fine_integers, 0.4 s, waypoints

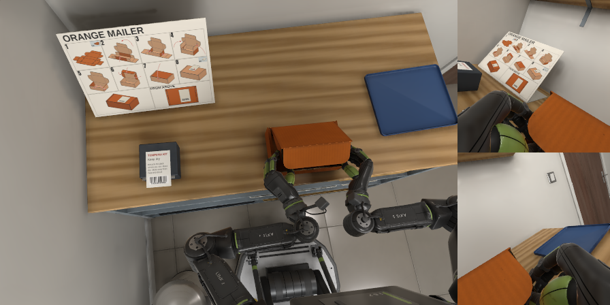R 476 -104 110, 84 33 -43, 45 -86 22, 1, tips 15 40 124, 21 59 127, 4 53 125, -12 47 121, -27 51 109. L 474 85 111, 84 -32 -44, -45 -86 -23, 12, tips 16 -36 124, 21 -68 127, 4 -57 124, -12 -55 120, -27 -55 109. Base. Camera 284 280 1026, 24 -4 -97, -11 -99 1
47632,-10406,11044,-24832,-7966,-16362,95,1533,4025,12387,2103,5948,12657,439,5293,12490,-1202,4722,12107,-2720,5110,10947,47424,8545,11147,24979,-8032,16333,1185,1634,-3562,12441,2129,-6761,12718,409,-5733,12446,-1193,-5464,12040,-2709,-5541,10943,0,0,0

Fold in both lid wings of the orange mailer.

47636,-10160,10840,-24794,-8123,-16213,0,1387,5189,11935,2003,4548,12157,433,4952,12338,-1198,4711,12102,-2725,5105,10947,47476,8493,11047,24949,-8074,16299,3189,1534,-2462,12441,2110,-7243,12356,411,-6924,12547,-1193,-6913,12172,-2709,-7341,10843,12,-3,0
